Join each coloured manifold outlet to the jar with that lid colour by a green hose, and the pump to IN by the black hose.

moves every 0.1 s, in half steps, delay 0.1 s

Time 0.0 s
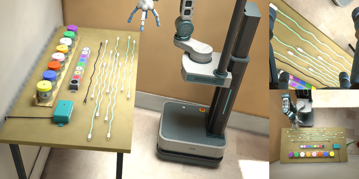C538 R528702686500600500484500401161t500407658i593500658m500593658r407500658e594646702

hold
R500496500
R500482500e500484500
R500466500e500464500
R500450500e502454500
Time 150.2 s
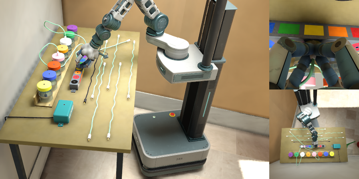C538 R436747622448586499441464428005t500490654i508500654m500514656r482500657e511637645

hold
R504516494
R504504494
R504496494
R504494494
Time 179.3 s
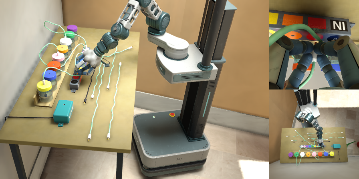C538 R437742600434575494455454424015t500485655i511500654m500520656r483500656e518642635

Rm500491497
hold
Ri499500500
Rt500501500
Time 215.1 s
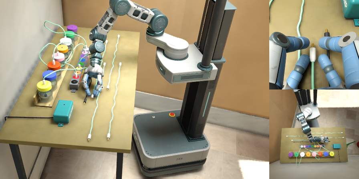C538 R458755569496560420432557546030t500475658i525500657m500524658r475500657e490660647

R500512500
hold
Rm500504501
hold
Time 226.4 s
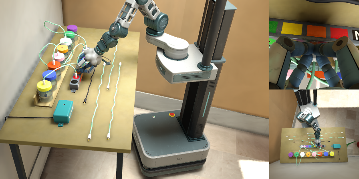C538 R438746612436577499451458424010t500489654i509500652m500518657r483500656e514640636

hold
R500514502
hold
R500512502
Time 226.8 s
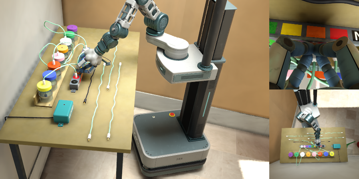C538 R438746611436577499451457424010t500489654i508500652m500518656r483500656e514640636

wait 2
R498506500i493500496m500482491r516500492
R496500498500500494500t500499500i500500499m500490495r509500495
R492496499499500488500t500491503i511500504m500501500r498500500
R490490499497500482500t500487504i516500505m500507501r492500502
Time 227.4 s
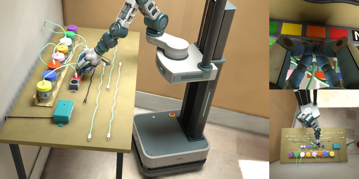C538 R437746611437577499450458424011t500488654i509500653m500518657r483500656e514640636

R488486499496500478500m500507501r492500501
R488486499496500478500m500506501r493500501
R492492501497500484500m500503500r495500501
R496496500m500501500r496500501
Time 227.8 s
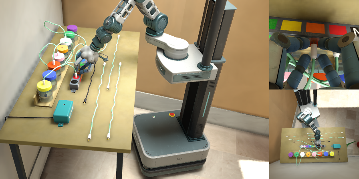C538 R436744611448585497445464425030t500476658i523500657m500525658r476500657e512638640

Rm500499500
Rm500499500
hold
hold
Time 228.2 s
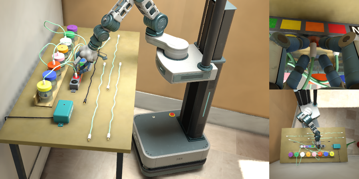C538 R435744611451587496443465425031t500475658i524500657m500525658r474500658e511638641

R500504502t500512500i489500500m500489500r510500500
R498506502502500502500i488500500m500488500r512500500
R500508502t500507500i492500500m500494500r512500500
R502510500t500502499m500498499r502500499
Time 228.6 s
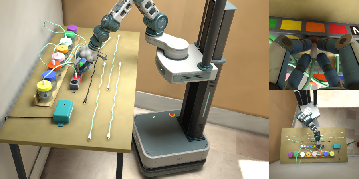C538 R435744612450587497444465425015t500484658i517500658m500518658r480500658e511638641

R504514500t500507497i492500496m500489495r510500495
R502514498t500512494i485500491m500480490r518500490
R502512498t500516492i478500487m500474486r525500486
R502514498t500516490i477500485m500472483r527500484
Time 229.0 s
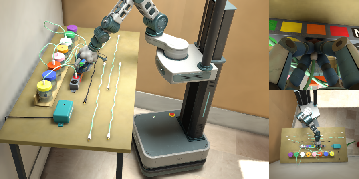C538 R435746612449586497444465425008t500489657i512500656m500516658r483500657e511639640

R502518498t500516490
R502522500500498498500t500515491i479500486r525500484
R502526500m500473484r525500485
R500530500i479500486m500472483r526500484
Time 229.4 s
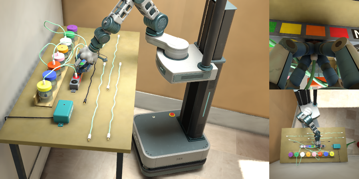C538 R435747612449586497444464425007t500490656i510500655m500516658r484500657e510639640

Rt500515491i478500485m500471482r527500483
Rt500516491i477500485m500470481r528500483
Rt500516490i476500484m500469480r529500481
Rt500517490
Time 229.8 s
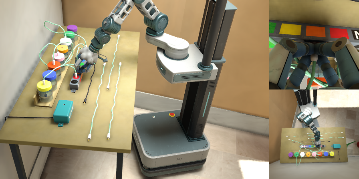C538 R435747612448585496445463425006t500491655i509500655m500516658r484500657e510639640

hold
R500520500t500514491i479500486m500472482r526500483
R498506500t500502497i493500495m500486491r513500492
R496500500t500489501i509500501m500502498r497500499
Rt500485503i515500503m500509500r492500501
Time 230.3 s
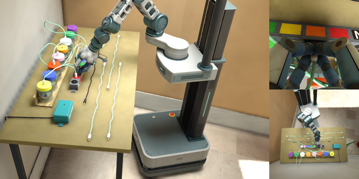C538 R435747612449586497444464425008t500489655i510500655m500516657r484500657e510639640

Rt500485503i516500503m500510500r491500501
R500502502i511500503m500507501r491500501
R506506504t500490503i509500503r493500501
R516512503i508500503
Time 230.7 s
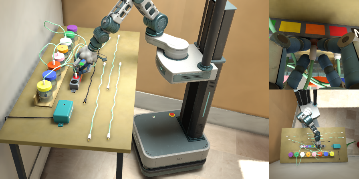C538 R435746611449586496444464425027t500479656i521500656m500525657r475500657e510639640

R530504504t500491503i509500503
R544488505
R546470504i505500501m500499500r499500500
R544458505t500502500i498500499r501500500
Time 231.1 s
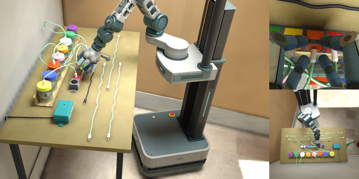C538 R441745612450586497444465425036t500470658i529500658m500525657r472500658e513637641

R534468501t500505499i496500499r503500500
R516486501
R504498500
hold
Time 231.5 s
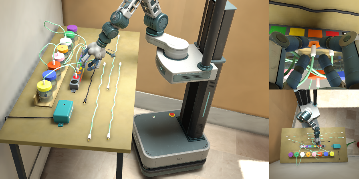C538 R447739612450586497444465425031t500474658i525500658m500524657r475500658e520632644

Rt500501500
hold
hold
R484506499499500492500
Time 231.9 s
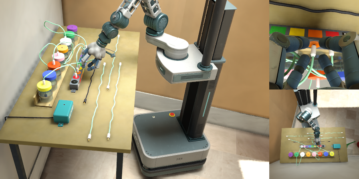C538 R447739612450587497444465425030t500475658i525500657m500524657r475500658e520632644

R470512498501500484500
R458516497502500478500
R456514495502500478500
R460512497501500486500
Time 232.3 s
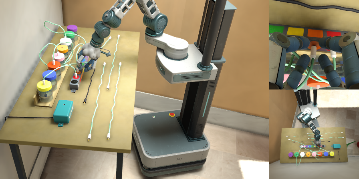C538 R441742612461592498440472425030t500475658i525500657m500524657r475500658e514635643

R468512499
R482506497
hold
hold
